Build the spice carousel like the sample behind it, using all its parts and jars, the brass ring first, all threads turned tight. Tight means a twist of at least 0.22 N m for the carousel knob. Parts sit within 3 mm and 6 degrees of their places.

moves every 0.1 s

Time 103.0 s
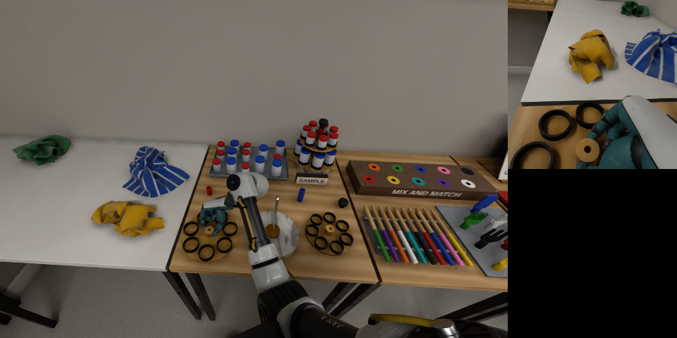C543 R464651337477587455411500546013t515526624i516564625m506544571r490540562l479540556e515626274 E480539

R513452509500505500500m500500497r500500497l500500498
R520446514500507500500
R525444520500508500500m500500497r500501497l500501498
R526444523500509500500
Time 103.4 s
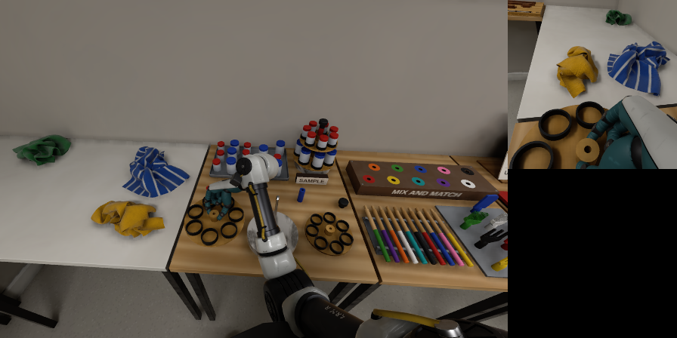C543 R470633343473587458415500553013t515526624i516564625m506544567r490540559l479541554e520624281 E480539

R525446524500507500500m500500497l500501498
R524445522500506500500m500500497r500501498l500501498
R525444518500504500500
R528444513500503500500
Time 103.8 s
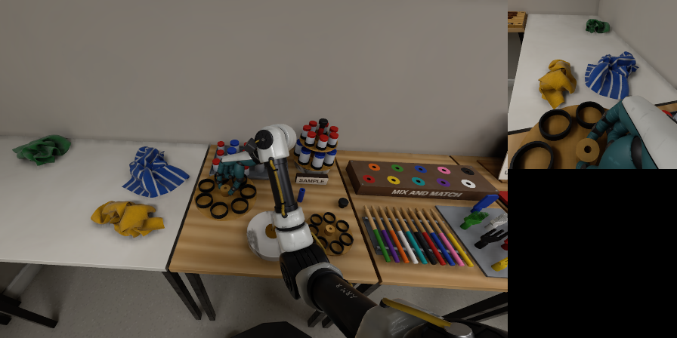C543 R480613351470587460420500560013t515526624i516564625m506544563r490542556l478542551e529617293 E480539

R533447504500502500500m500501499r499502499
R539453496
R545463486500501500500
R549475478
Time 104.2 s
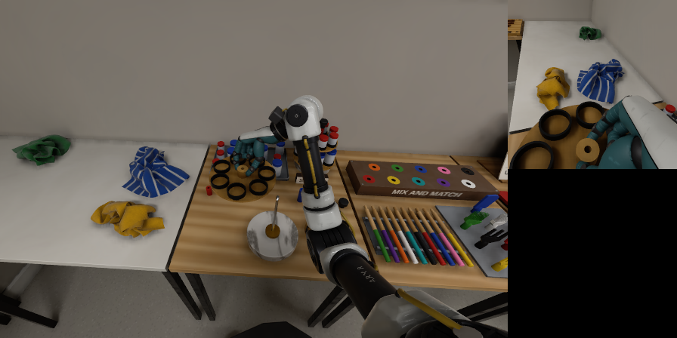C543 R491597352469587461421500562014t515526624i516564625m506545563r490543555l478542551e546609301 E480539

R549491471
R545504468
R537513470
R528514474
